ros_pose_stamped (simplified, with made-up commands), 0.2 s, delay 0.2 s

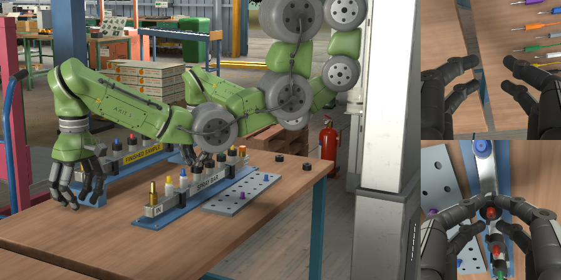R 498 -106 119, 0 0 -100, 99 -11 0, 9, tips 20 -13 146, 18 12 146, -18 14 146, -18 -15 145. L 426 495 204, 0 0 -100, 17 99 0, 28, tips 18 22 147, 18 -22 146, -18 -22 147, -18 22 147. Base. Camera -379 1342 633, 48 -84 -26, -87 -50 0
right_pose: {position: {x: 0.4980, y: -0.1057, z: 0.1190}, orientation: {x: 0.745, y: 0.667, z: 0.000, w: 0.003}}
right_gripper: {position: 0.0092}
right_thumb: {thumb_x: 0.0195, thumb_y: -0.0130, thumb_z: 0.1460}
right_index: {index_x: 0.0184, index_y: 0.0122, index_z: 0.1458}
right_middle: {middle_x: -0.0184, middle_y: 0.0138, middle_z: 0.1455}
right_ring: {ring_x: -0.0184, ring_y: -0.0151, ring_z: 0.1455}
left_pose: {position: {x: 0.4263, y: 0.4947, z: 0.2037}, orientation: {x: -0.084, y: -0.997, z: 0.001, w: 0.000}}
left_gripper: {position: 0.0283}
left_thumb: {thumb_x: 0.0184, thumb_y: 0.0221, thumb_z: 0.1467}
left_index: {index_x: 0.0184, index_y: -0.0222, index_z: 0.1462}
left_middle: {middle_x: -0.0184, middle_y: -0.0221, middle_z: 0.1467}
left_ring: {ring_x: -0.0184, ring_y: 0.0221, ring_z: 0.1465}
base: {forward: 0.0000, left: 0.0000, turn_left: 0.000}

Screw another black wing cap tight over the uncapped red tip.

right_pose: {position: {x: 0.4978, y: -0.1047, z: 0.1262}, orientation: {x: 0.383, y: 0.924, z: 0.001, w: 0.003}}
right_gripper: {position: 0.0141}
right_thumb: {thumb_x: 0.0185, thumb_y: -0.0150, thumb_z: 0.1460}
right_index: {index_x: 0.0184, index_y: 0.0152, index_z: 0.1458}
right_middle: {middle_x: -0.0184, middle_y: 0.0157, middle_z: 0.1463}
right_ring: {ring_x: -0.0184, ring_y: -0.0151, ring_z: 0.1465}
left_pose: {position: {x: 0.4258, y: 0.4949, z: 0.2037}, orientation: {x: -0.084, y: -0.997, z: 0.001, w: 0.000}}
left_gripper: {position: 0.0284}
left_thumb: {thumb_x: 0.0184, thumb_y: 0.0228, thumb_z: 0.1470}
left_index: {index_x: 0.0184, index_y: -0.0216, index_z: 0.1461}
left_middle: {middle_x: -0.0184, middle_y: -0.0221, middle_z: 0.1460}
left_ring: {ring_x: -0.0184, ring_y: 0.0223, ring_z: 0.1459}
base: {forward: 0.0000, left: 0.0001, turn_left: 0.000}
